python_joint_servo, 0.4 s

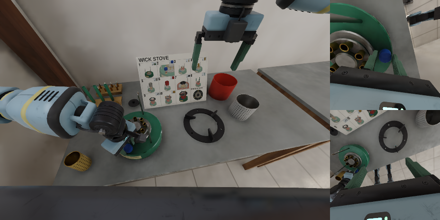R joints 143 30 -93 89 -66 101 -119, 499 -146 374, 0 0 -100, 0 -100 0, 110. L joints 118 42 -108 131 -99 77 -27, 355 156 94, 0 1 -100, -89 46 1, 41. Torso joints 420. Base. Camera 184 1 542, 64 0 -77, 1 -100 0
right.servo_j([2.489, 0.529, -1.617, 1.559, -1.158, 1.766, -2.082])
right.gripper.move(0.110)
left.servo_j([2.067, 0.726, -1.885, 2.293, -1.725, 1.347, -0.474])
left.gripper.move(0.041)
torso.move(0.420)
base.move(0.000, 0.000, 0.000)

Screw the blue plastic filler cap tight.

left.servo_j([2.058, 0.729, -1.876, 2.296, -1.730, 1.355, -0.132])
